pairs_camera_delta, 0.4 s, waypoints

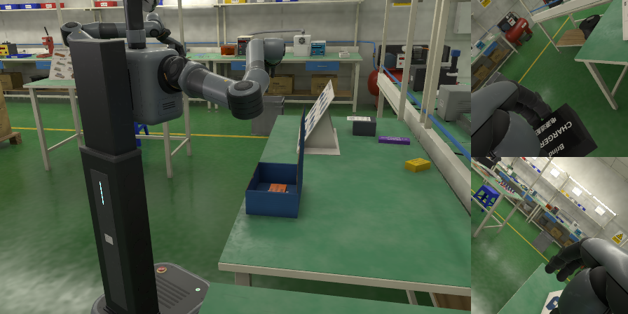R 118 -296 1587, 2 74 67, -3 -67 74, 78, tips 17 -1 123, 28 93 125, 6 94 124, -17 94 121. L -290 -465 1981, 3 93 36, -63 30 -71, 49, tips 17 -13 124, 26 -78 125, 6 -79 124, -15 -79 121. Base. Camera 1413, -2 -94 -35

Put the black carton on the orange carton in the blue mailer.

R: position x=+0 y=+0 z=+0 rotation rx=+0.1 ry=+0.0 rz=+0.2 grip=+1 thumb thumb_x=+0 thumb_y=+0 thumb_z=+0 index index_x=+0 index_y=+0 index_z=+0 ring ring_x=+0 ring_y=+0 ring_z=+0 | L: position x=+0 y=+0 z=+0 rotation rx=-0.1 ry=+0.2 rz=+0.0 grip=-15 thumb thumb_x=+2 thumb_y=-11 thumb_z=-1 index index_x=+0 index_y=+5 index_z=-1 middle middle_x=+0 middle_y=+2 middle_z=-1 ring ring_x=+0 ring_y=+1 ring_z=+0 | base forward=-11 left=+1 turn_left=-11.1
